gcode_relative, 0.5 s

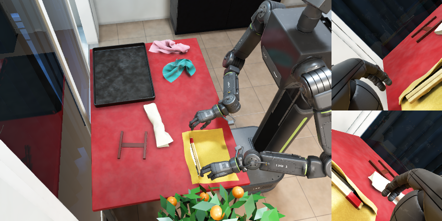R 432 78 56, 39 4 -92, 92 9 39, 44, tips 13 11 104, 20 67 105, 5 68 105, -8 34 55, -18 33 50. L 439 317 58, 41 -1 -91, -91 2 -41, 45, tips 13 -10 104, 20 -68 105, 5 -68 105, -8 -34 55, -18 -33 50. Base. Camera 705 749 1161, -10 -58 -81, -99 16 1

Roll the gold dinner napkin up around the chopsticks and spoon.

T1 G91 G1 X-15.4 Y0.6 Z0.9 A-0.7 B5.9 C4.7 S44.2
T2 G91 G1 X-19.1 Y-0.5 Z0.3 A0.1 B6.6 C-1.2 S45.1
